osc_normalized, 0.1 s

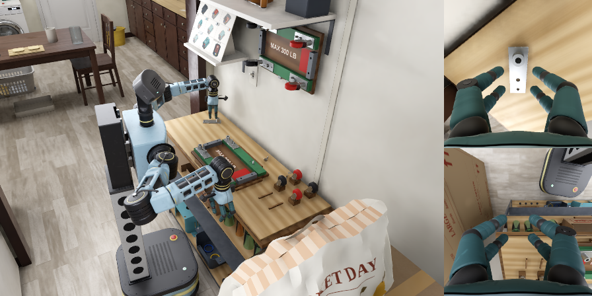R 232 -450 162, 1 0 -100, -16 99 0, 33, tips 19 -25 131, 19 25 131, -19 25 131, -19 -25 131. L 533 464 68, 0 0 -100, -38 -92 0, 44, tips 19 30 131, 19 -30 131, -19 -30 131, -19 30 131. Base. Camera -127 -1345 1129, 31 77 -57, 93 -37 1

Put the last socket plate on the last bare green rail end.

[0.000, 0.000, 0.000, 0.000, 0.000, 0.000, 0.40, 0.000, 0.000, 0.000, 0.000, 0.000, 0.000, 0.000, 0.000, 0.000, 0.000, 0.000, 0.000, 0.000, 0.001, -0.089, 0.000, 0.000, 0.000, 0.21, 0.000, 0.000, 0.000, 0.000, 0.000, 0.000, 0.000, 0.000, 0.000, 0.000, 0.000, 0.000, 0.000, 0.000, 0.000]
